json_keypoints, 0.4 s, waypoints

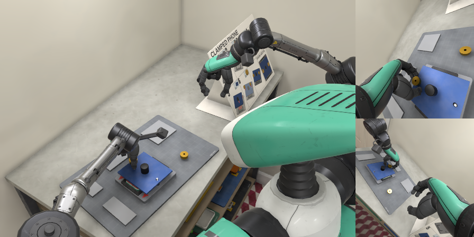R 467 -160 252, 1 0 -100, 84 54 1, 34, tips 15 22 124, 24 71 125, 6 72 125, -10 41 66, -21 39 60. L 558 98 60, -1 0 -100, -90 45 1, 33, tips 15 -23 124, 24 -71 126, 6 -71 125, -10 -40 66, -22 -39 60. Base. Camera -58 425 795, 59 -49 -64, -65 -76 -1
{"right": {"points": [466.0, -159.8, 371.5, 444.1, -174.2, 251.3, 489.7, -145.0, 251.7], "thumb": [15.1, 22.3, 124.3], "index": [23.8, 71.3, 125.3], "middle": [6.0, 71.5, 124.9], "ring": [-9.8, 40.6, 66.0], "little": [-21.4, 38.8, 59.6]}, "left": {"points": [559.1, 98.5, 180.4, 534.4, 110.0, 60.6, 581.5, 86.5, 60.2], "thumb": [15.1, -23.1, 124.3], "index": [23.7, -70.7, 125.8], "middle": [6.5, -70.8, 125.0], "ring": [-9.8, -40.3, 65.9], "little": [-21.6, -39.3, 59.5]}, "base": [0.0, 0.0, 0.000]}

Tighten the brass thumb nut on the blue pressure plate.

{"right": {"points": [466.7, -160.3, 371.3, 444.9, -174.6, 251.1, 490.3, -145.6, 251.5], "thumb": [15.2, 21.7, 124.3], "ring": [-9.9, 40.4, 65.0], "little": [-21.2, 38.8, 59.7]}, "left": {"points": [559.2, 97.9, 181.0, 534.0, 87.8, 61.2, 583.0, 107.4, 60.8], "thumb": [14.9, -23.9, 124.3], "index": [23.5, -71.3, 125.8], "middle": [6.5, -71.1, 125.9], "ring": [-9.8, -40.4, 66.0], "little": [-20.8, -38.6, 60.0]}, "base": [0.4, 0.1, 0.000]}
